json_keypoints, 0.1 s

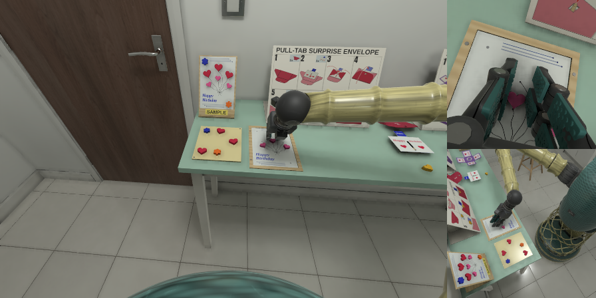R 680 -224 34, 58 -8 -81, -14 -99 0, 23. Camera 133 -6 475, 73 -4 -68, -5 -100 0
{"arm": {"points": [610.0, -214.2, 131.3, 682.6, -202.5, 34.0, 676.5, -245.0, 33.8]}}

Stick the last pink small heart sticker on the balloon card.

{"arm": {"points": [610.1, -214.4, 126.3, 682.1, -205.3, 28.8, 676.6, -243.0, 28.7]}}
